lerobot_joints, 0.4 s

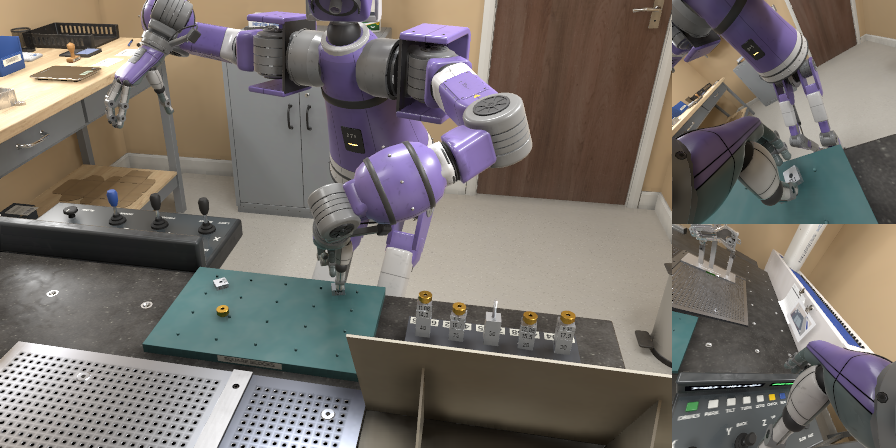R joints 121 97 -66 143 81 -92 61, 350 -332 272, 0 0 -100, 95 -30 0, 96, tips 15 -12 123, 21 106 124, 4 106 125, -13 107 122. L joints 116 46 -112 97 127 -76 -106, 397 161 51, 0 0 -100, 82 57 0, 32, tips 15 -23 124, 24 -70 125, 6 -70 125, -10 -40 66. Torso joints 440. Camera 1225 640 695, -76 -44 -48, -50 87 -1
{"right_j1.pos": 120.6, "right_j2.pos": 96.5, "right_j3.pos": -65.5, "right_j4.pos": 142.7, "right_j5.pos": 80.5, "right_j6.pos": -91.5, "right_j7.pos": 61.3, "right_grip.pos": 100, "right_thumb_x.pos": 15.0, "right_thumb_y.pos": -12.0, "right_thumb_z.pos": 123.1, "right_index_x.pos": 21.1, "right_index_y.pos": 105.7, "right_index_z.pos": 124.2, "right_middle_x.pos": 4.0, "right_middle_y.pos": 106.3, "right_middle_z.pos": 125.3, "right_ring_x.pos": -12.5, "right_ring_y.pos": 106.7, "right_ring_z.pos": 121.6, "left_j1.pos": 116.2, "left_j2.pos": 46.0, "left_j3.pos": -111.7, "left_j4.pos": 96.5, "left_j5.pos": 126.8, "left_j6.pos": -76.3, "left_j7.pos": -106.4, "left_grip.pos": 33, "left_thumb_x.pos": 15.2, "left_thumb_y.pos": -23.2, "left_thumb_z.pos": 124.3, "left_index_x.pos": 23.8, "left_index_y.pos": -70.4, "left_index_z.pos": 125.3, "left_middle_x.pos": 6.2, "left_middle_y.pos": -70.4, "left_middle_z.pos": 125.1, "left_ring_x.pos": -10.1, "left_ring_y.pos": -40.0, "left_ring_z.pos": 65.8, "t1.pos": 440.0}

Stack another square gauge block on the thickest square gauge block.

{"right_j1.pos": 120.6, "right_j2.pos": 96.5, "right_j3.pos": -65.5, "right_j4.pos": 142.7, "right_j5.pos": 80.5, "right_j6.pos": -91.5, "right_j7.pos": 61.3, "right_grip.pos": 100, "right_thumb_x.pos": 14.9, "right_thumb_y.pos": -12.0, "right_thumb_z.pos": 123.1, "right_index_x.pos": 21.1, "right_index_y.pos": 105.6, "right_index_z.pos": 124.3, "right_middle_x.pos": 3.9, "right_middle_y.pos": 106.3, "right_middle_z.pos": 125.3, "right_ring_x.pos": -12.6, "right_ring_y.pos": 106.7, "right_ring_z.pos": 121.6, "left_j1.pos": 114.3, "left_j2.pos": 45.5, "left_j3.pos": -111.7, "left_j4.pos": 95.3, "left_j5.pos": 126.0, "left_j6.pos": -75.1, "left_j7.pos": -107.0, "left_grip.pos": 33, "left_thumb_x.pos": 15.0, "left_thumb_y.pos": -23.0, "left_thumb_z.pos": 124.3, "left_index_x.pos": 23.8, "left_index_y.pos": -70.5, "left_index_z.pos": 125.3, "left_middle_x.pos": 5.7, "left_middle_y.pos": -69.9, "left_middle_z.pos": 125.2, "left_ring_x.pos": -10.1, "left_ring_y.pos": -40.4, "left_ring_z.pos": 65.6, "t1.pos": 440.0}
